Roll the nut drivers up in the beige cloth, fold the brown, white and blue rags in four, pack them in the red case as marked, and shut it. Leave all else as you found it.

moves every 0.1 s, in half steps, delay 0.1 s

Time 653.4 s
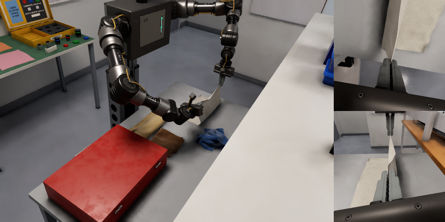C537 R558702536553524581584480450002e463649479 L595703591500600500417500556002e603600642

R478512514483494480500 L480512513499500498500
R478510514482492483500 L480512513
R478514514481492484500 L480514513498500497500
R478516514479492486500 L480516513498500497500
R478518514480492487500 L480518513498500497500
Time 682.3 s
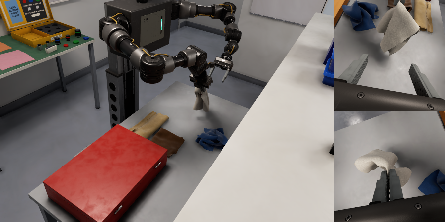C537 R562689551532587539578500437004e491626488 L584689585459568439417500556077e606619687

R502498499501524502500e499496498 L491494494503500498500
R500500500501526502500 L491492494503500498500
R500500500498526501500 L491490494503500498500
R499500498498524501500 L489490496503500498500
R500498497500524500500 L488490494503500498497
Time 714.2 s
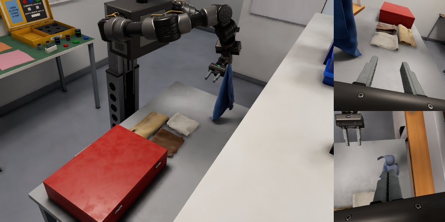C537 R588641545535587536588483456002e504588505 L579699598446530421417500556044e599637704

R464496529503504508500 L507500512492500506500
R463498528504504505500 L506500511492500503500
R460500530504504505500 L506502511492500503497
R458500531504504505500 L506502508494500505500
R457500530502504506500e486494488 L506504508494500505500
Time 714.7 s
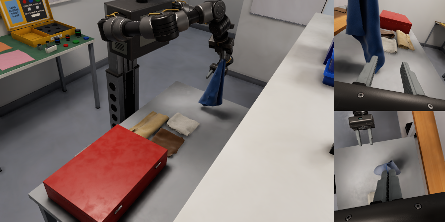C537 R579639553530588538586492450002e502588502 L581698601445522420418500557044e597639705

R460500530502504506500e486490491 L503504508494500505500
R463500528502502506500 L503504508494500505500
R466500525504502505500 L502502506492500506500
R470500520504504505500 L502502503492500506500
R476500515504504505500 L503502500494498505500
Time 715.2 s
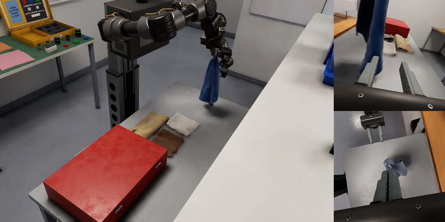C537 R569639561528588538585496447002e499587500 L582699603444515419418500557041e596642706

R481498512502504506500 L501500502494500505500
R490500507
R495500504
hold
L499500498
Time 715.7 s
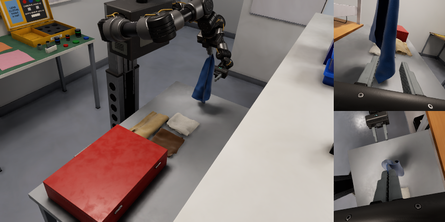C537 R565640564526588539583500444002e499587500 L582700604444508418418500557041e596645705

hold
hold
hold
hold
hold
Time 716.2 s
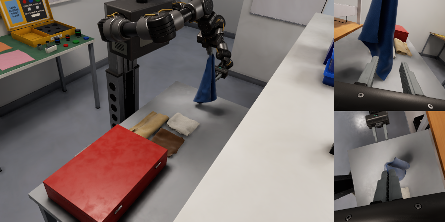C537 R565640564526588539583500444002e499587500 L582700604444508418418500557041e596645705

hold
hold
hold
hold
hold
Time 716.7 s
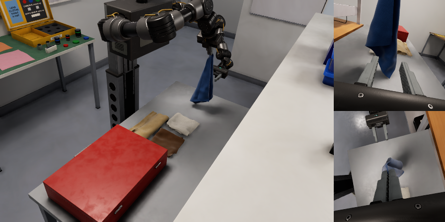C537 R565640564526588539583500444002e499587500 L582700604444508418418500557041e596645705

hold
hold
hold
hold
hold
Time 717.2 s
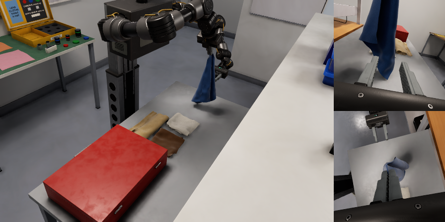C537 R565640564526588539583500444002e499587500 L582700604444508418418500557041e596645705

hold
hold
hold
hold
hold
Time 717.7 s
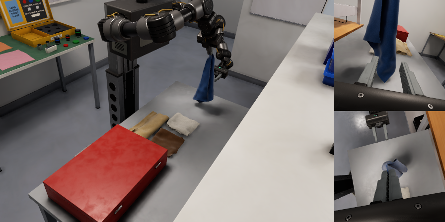C537 R565640564526588539583500444002e499587500 L582700604444508418418500557041e596645705

hold
hold
hold
hold
hold
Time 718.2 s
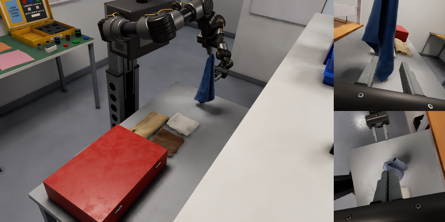C537 R565640564526588539583500444002e499587500 L582700604444508418418500557041e596645705

hold
hold
hold
hold
hold
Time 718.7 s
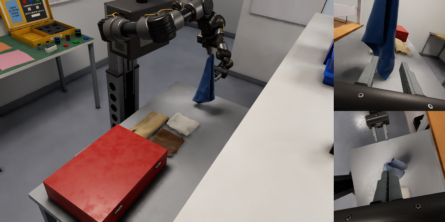C537 R565640564526588539583500444002e499587500 L582700604444508418418500557041e596645705

hold
hold
hold
hold
hold
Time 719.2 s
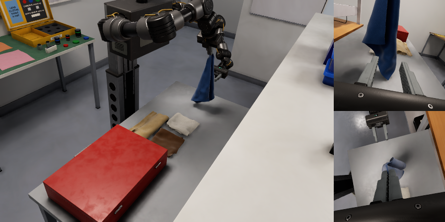C537 R565640564526588539583500444002e499587500 L582700604444508418418500557041e596645705

hold
hold
hold
hold
hold
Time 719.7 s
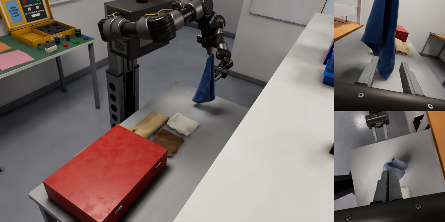C537 R565640564526588539583500444002e499587500 L582700604444508418418500557041e596645705

hold
hold
hold
hold
hold
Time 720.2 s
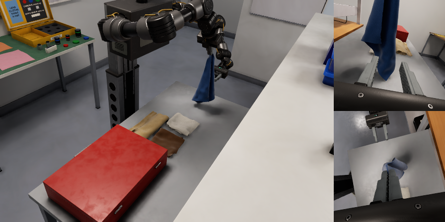C537 R565640564526588539583500444002e499587500 L582700604444508418418500557041e596645705

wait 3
R500500500497504502500 L499500498500494500500
R502500499494508505500e504476515 L498500497500490500497
R500500500492508506500 L496500498500488500500
R500498500492508506500e503466520 L496500498500488500500
R500498497493510508500 L495502496500488500500
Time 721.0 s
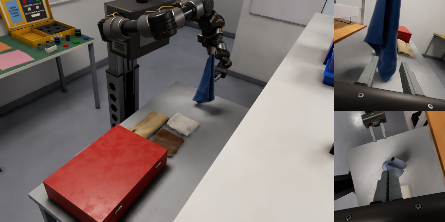C537 R565640564525590535581501441002e499584502 L582700603448508415415500552040e595645707

R500498497492510509500e504468525 L494502495500488500500
R500500497490510507500 L491502494500488500500
R502500499490508507500e505468526 L492502496499490498500
R502498499492508506500 L490502497500490500500
R502498499492508506500e503470528 L491502494500488500500
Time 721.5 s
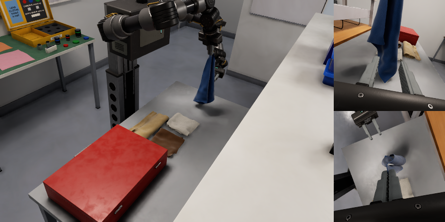C537 R565640563522594527576501435002e501576508 L580700602456509411410500544038e593646710

R502500499492510506500 L491502494500488500500
R502498499490510507500e505472534 L491502494500488500500
R502498499492510509500 L489502496500488500500e498500504
R502498499492508509500e505472534 L489502496500488500500
R502498499492508506500 L489502496500488500500
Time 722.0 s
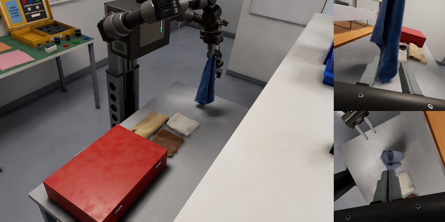C537 R566639563517597517570501429002e503570516 L578701601466508406406500534038e591648712

R500496497492508506500 L489502496500490500500
R500498497492510506500 L489502496500488500500
R502498499490510507500e506482535 L491502494500488500500
R502500499490510507500 L492502496500488500500
R502498499490508507500e504478539 L492502496500490500500
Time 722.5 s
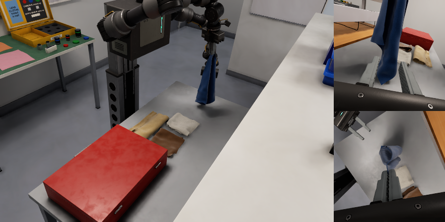C537 R566639563512599509564500423002e505565524 L575701599476509403403500524038e590649713

R500498500493508508500 L492502496500490500500
R500498497492510506500e503482538 L490502497500488500500
R500498497492510506500 L492500496500488500500
R499498498490508507500e506484541 L495500496502488499497
R499498498490508507500 L496500498500488500500
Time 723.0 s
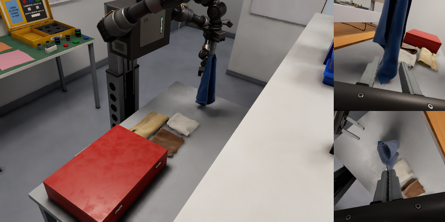C537 R566639562506600501558497419002e506561533 L573702598486509401401500514038e588652713

R499500498492508506500 L496502498500488500500
R499498498493510508500 L496502498500490500500
R499498498493508508500e507494540 L498500497499490498500
R500500497494506505500
R500500500
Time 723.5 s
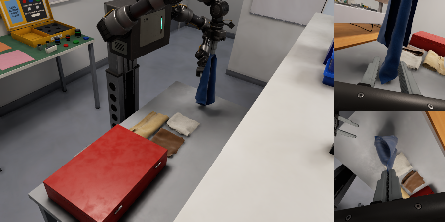C537 R566638562500600495553496415002e508559542 L573702598495509401400500506035e587655714

hold
hold
hold
hold
hold
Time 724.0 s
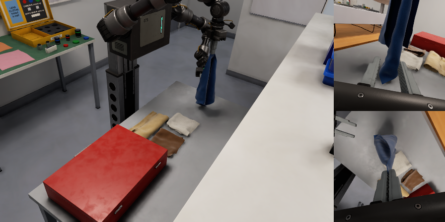C537 R566638562499600493551494414002e508559544 L573702598497508400400501504035e587655714

hold
hold
hold
hold
hold
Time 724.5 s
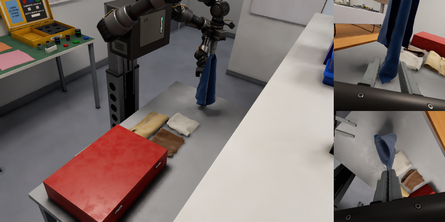C537 R566638562499600493551494414002e508559544 L573702598496508400400501504035e587655714

hold
hold
hold
hold
hold
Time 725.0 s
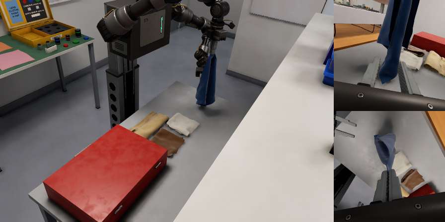C537 R566638562499600493551494414002e508559544 L573702598496508400400501504035e587655714

hold
hold
hold
hold
hold
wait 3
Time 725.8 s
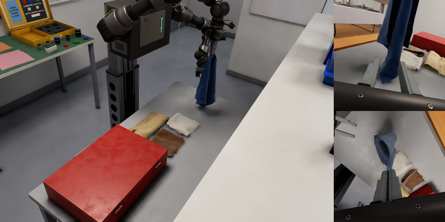C537 R566638562499600493551494414002e508559544 L573702598496508400400501504035e587655714

hold
hold
hold
hold
hold
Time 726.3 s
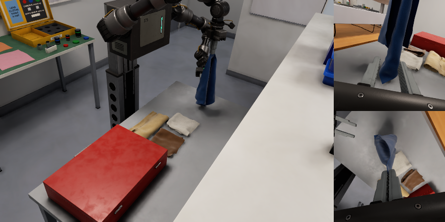C537 R566638562499600493551494414002e508559544 L573702598496508400400501504035e587655714

hold
hold
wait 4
L503498488500498500500
L506498475500496500503
L510498463
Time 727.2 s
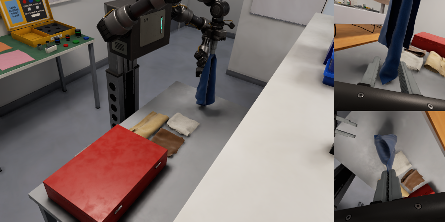C537 R566638562499600493551494414002e508559544 L573702596497508400400501503035e587656713

L511498454498498501500
L513496450498496501500
L512496449
L511498452500496500500
L511498454
